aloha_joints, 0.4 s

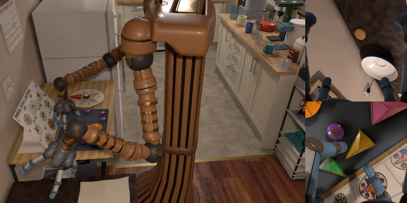R joints 22 48 -85 91 51 -91 48, 596 65 65, -3 8 -100, 95 33 0, 59, tips 0 -39 179, 143 0 160, -1 40 179, -146 0 157. L joints -49 -23 101 132 41 -101 8, 413 626 246, 52 12 -85, -69 -53 -50, 195, tips 0 110 179, 110 0 179, 0 -110 179, -110 0 179. Torso joints 544. Base. Camera -168 1426 1192, 13 -83 -55, -99 -16 0
[-0.856, -0.404, 1.761, 2.312, 0.708, -1.765, 0.140, 1.00, 0.000, 0.110, 0.179, 0.110, 0.000, 0.179, 0.000, -0.110, 0.179, -0.110, 0.000, 0.179, 0.375, 0.840, -1.492, 1.592, 0.895, -1.580, 0.829, 0.30, 0.000, -0.039, 0.179, 0.143, 0.000, 0.160, -0.001, 0.040, 0.179, -0.146, 0.000, 0.157, 0.544, 0.000, 0.000, 0.000]

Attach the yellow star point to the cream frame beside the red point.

[-0.857, -0.405, 1.761, 2.312, 0.708, -1.765, 0.141, 1.00, 0.000, 0.110, 0.179, 0.110, 0.000, 0.179, 0.000, -0.110, 0.179, -0.110, 0.000, 0.179, 0.371, 0.820, -1.500, 1.552, 0.881, -1.542, 0.793, 0.20, 0.000, -0.032, 0.179, 0.147, 0.000, 0.157, 0.000, 0.031, 0.179, -0.146, 0.000, 0.157, 0.544, 0.000, 0.000, 0.000]
